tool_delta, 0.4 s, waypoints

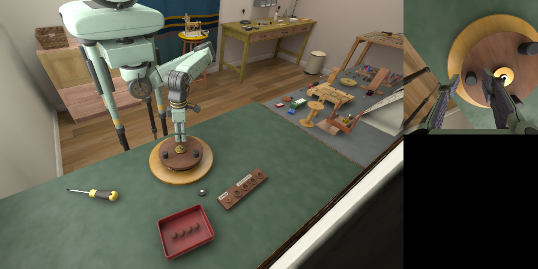R -81 535 599, 1 100 -1, 7 -1 -100, 47. Base. Camera 619, 1 67 74, 100 -2 0

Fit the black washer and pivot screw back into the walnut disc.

R507522460500499506500 B500500500
